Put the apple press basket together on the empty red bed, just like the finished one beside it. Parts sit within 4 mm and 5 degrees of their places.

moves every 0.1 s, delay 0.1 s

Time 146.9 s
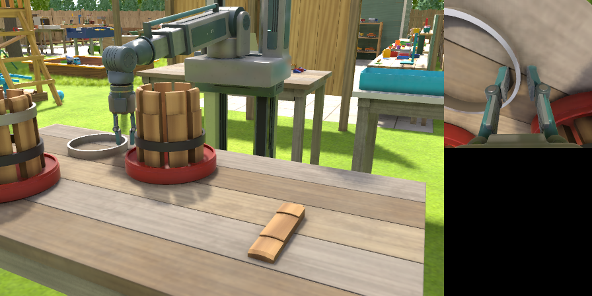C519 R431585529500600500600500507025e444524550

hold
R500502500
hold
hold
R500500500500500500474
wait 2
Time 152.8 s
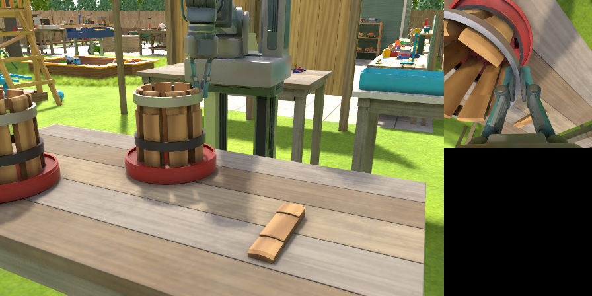C519 R488544498497600499595503532006e492491523

R500508500
hold
hold
R500501501500500500513
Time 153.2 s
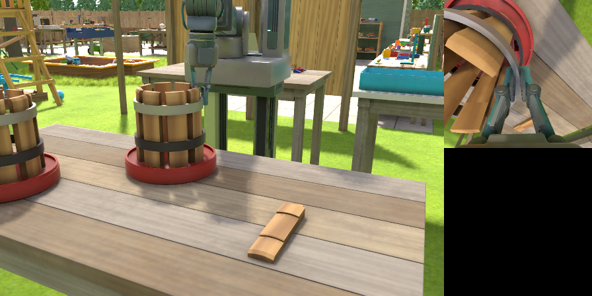C519 R488547498497600499595503532006e492493523

hold
hold
R500501500
hold
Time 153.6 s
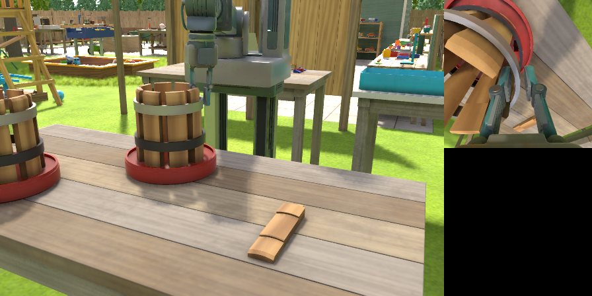C519 R488548498497600499595503532019e492493523

hold
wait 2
R500486500
R500470500500500500540
R500455500500499500540
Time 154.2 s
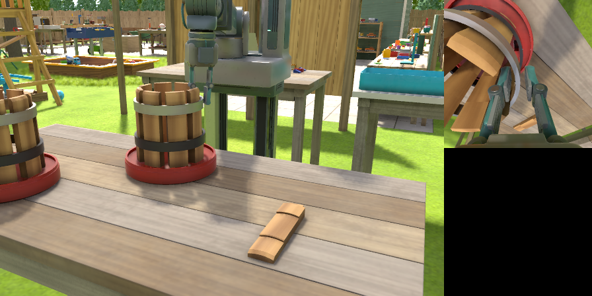C519 R488544498497600499595503532019e492490523

R501450498500496501540
R502457493500490502540
R504468487500483503531
R505483480500479504500
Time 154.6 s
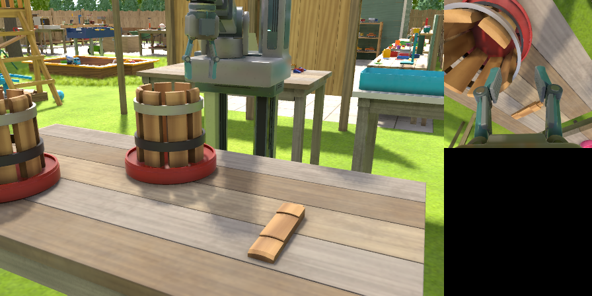C519 R488529496495600498591505541062e493477521

R507493473500477505500
R509503467500477505500
R510508464500477505500
R511513461500477505500
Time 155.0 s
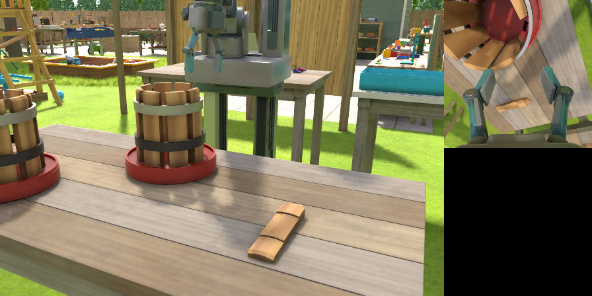C519 R491528486490599497576510564066e498476512

R511515460500477505500
R511516459501477505500
R512517459501477505500
R512517458500477505500
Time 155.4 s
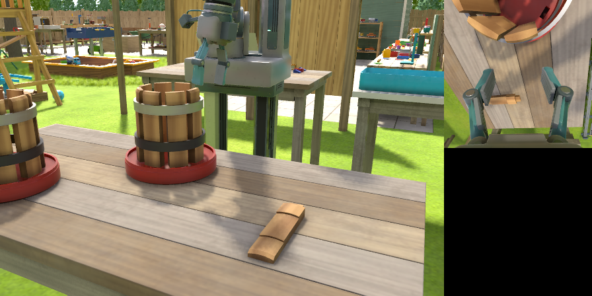C519 R495533472485599494555513583066e503481500

R512518458500477505500
R512518458500477504500
R512518458500477505500
R512519457500477505500
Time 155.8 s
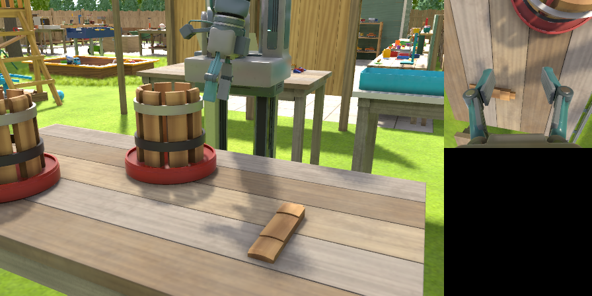C519 R499540457482598490529515594066e508487488

R512519457500477505500
R513519457500477505500
R512519457500477505500
R512519457500477505500
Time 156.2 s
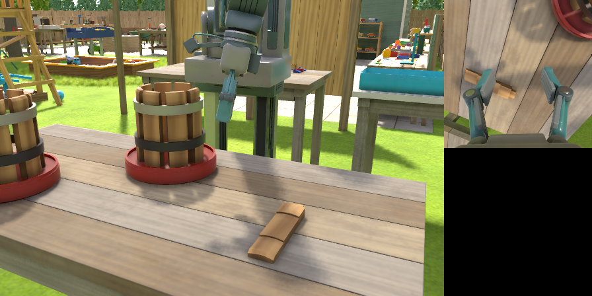C519 R503546442479597485501515599066e513493476

R512520458500477505500
R513520458500477505500
R513519458500477505500
R513520458501477505500
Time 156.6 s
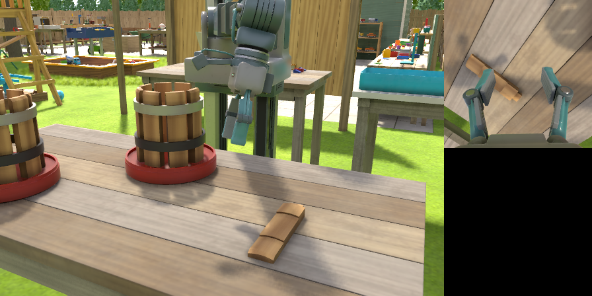C519 R507553428478596480473514595066e518499464

R512520458501477505500
R512520458500477505500
R512520458500477505500
R512521459500477506500
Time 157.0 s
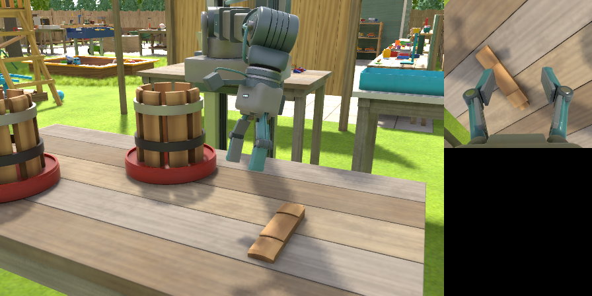C519 R512560413479594475447511584066e521506452

R511521459500477506500
R511522461500477506500
R510523464500477505500
R509525469500478505500
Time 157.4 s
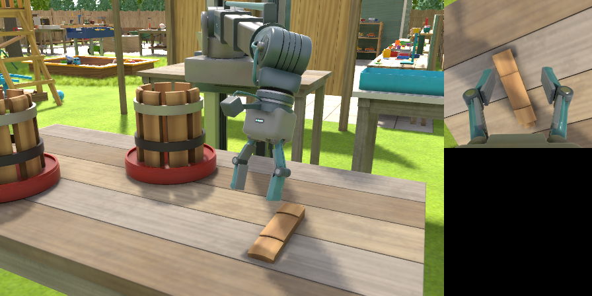C519 R515568399480593470426506567066e524514442

R506525474500479505500
R504523481500483504500
R502520487500486503500
R500513493500492502500
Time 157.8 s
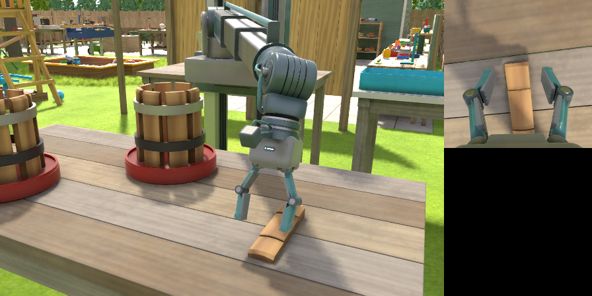C519 R517576392482592466413501549066e525521436

R500506497500496501500
hold
hold
hold
R499509499
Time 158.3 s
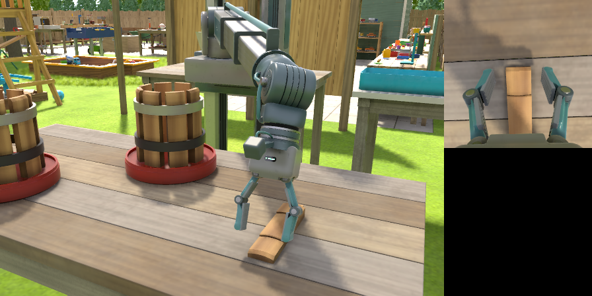C519 R517577391483592465411500546066e525523436

R498518497
R497523496
R498520496
R499512498
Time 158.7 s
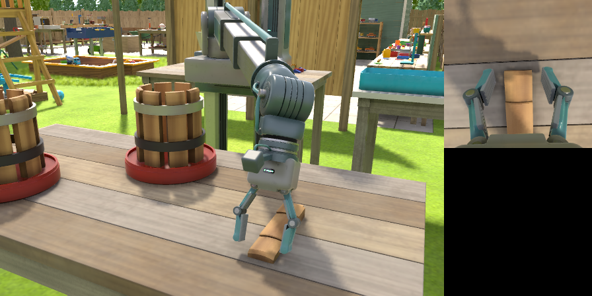C519 R516584390483592465411500546066e524529434

hold
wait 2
R500500500500500500460
R500500500500500500460
R500500500500500500460
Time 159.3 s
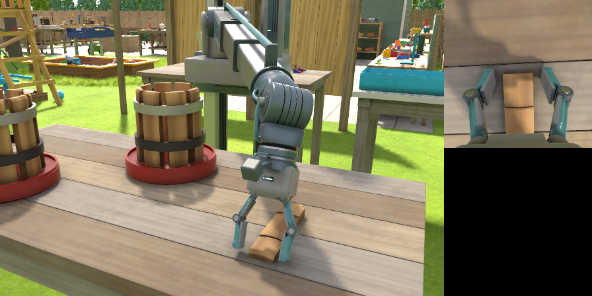C519 R516585390483592465411501546066e524530434

R500500500500500500460
R500500500500500500460
R500500500501500500460
R500498500500500500490
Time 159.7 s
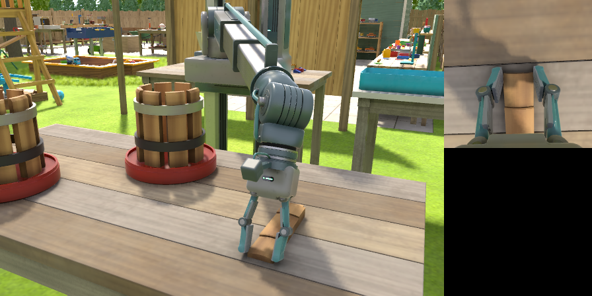C519 R516585390483592465411501546043e524530434

R500489500500500500490
R500478500500500500490
R500469500
R500469500
